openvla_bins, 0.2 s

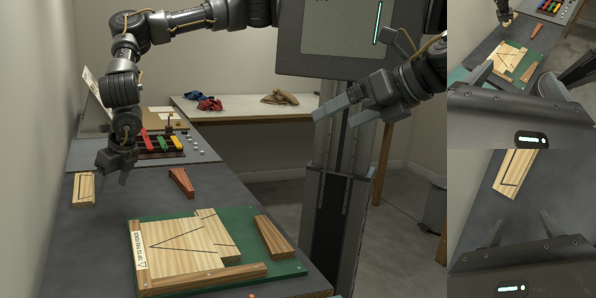R -304 99 1031, -33 83 45, 50 -25 83, 74. L 206 -55 683, -64 36 68, 74 4 67, 110. Base. Camera 1361, 4 -95 -32

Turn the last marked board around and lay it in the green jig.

105 129 134 126 176 144 172 128 128 128 128 128 128 255 128 128 128
